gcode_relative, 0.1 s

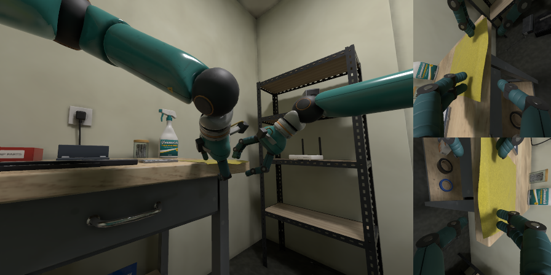R 682 -65 845, 39 67 -63, 45 46 77, 51, tips 0 -35 145, 12 33 146, -12 33 146. L 596 25 846, 85 4 -52, -45 -47 -76, 54, tips 0 36 145, 12 -34 146, -12 -34 146. Camera 171 8 877, 99 9 10, 9 -100 0

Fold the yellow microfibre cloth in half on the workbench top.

T1 G91 G1 X2.6 Y2.5 Z0.2
T2 G91 G1 X3.5 Y3.3 Z0.0 A0.0 B0.0 C0.0 S55.1
